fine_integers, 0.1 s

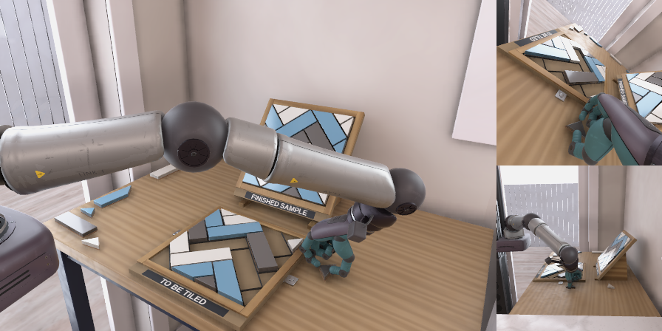R 431 -465 5, 0 0 -100, 23 97 0, 11, tips 18 28 107, 18 64 108, 6 44 71, -10 40 64, -21 40 58. Base. Camera -192 -581 501, 84 38 -40, 41 -91 0
43126,-46451,490,-3664,-31164,62,1113,1758,2762,10659,1759,6377,10829,649,4375,7128,-1001,4009,6353,-2106,3971,5752,0,0,0

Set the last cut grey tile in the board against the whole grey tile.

43168,-46468,992,-3664,-31165,60,0,1744,3133,10578,1883,5845,10640,648,4374,6948,-1003,4007,6163,-2081,3935,5589,-14,10,-1
